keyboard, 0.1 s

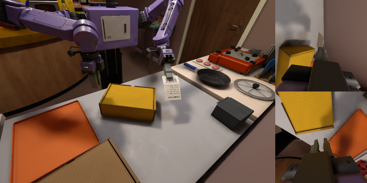R -176 324 461, 0 100 0, -13 0 -99, 19. L 157 291 493, 12 50 -86, 6 -87 -49, 0. Base. Camera 467, 2 62 79, 100 -4 0

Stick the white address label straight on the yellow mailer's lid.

L> a22 s1 i1 e2 x1
